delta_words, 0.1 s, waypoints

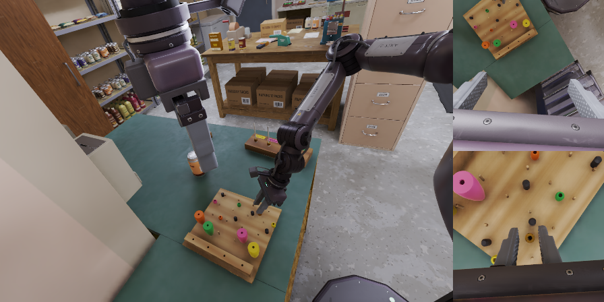R 9 618 415, -49 87 -9, -17 0 98, 26. L -74 164 235, 0 100 0, 39 0 -92, 110. Base. Camera 677, -11 64 76, 99 17 0

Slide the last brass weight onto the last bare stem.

R right 1 down 8 tipaway 0 L right 1 tipaway 0 B500500500
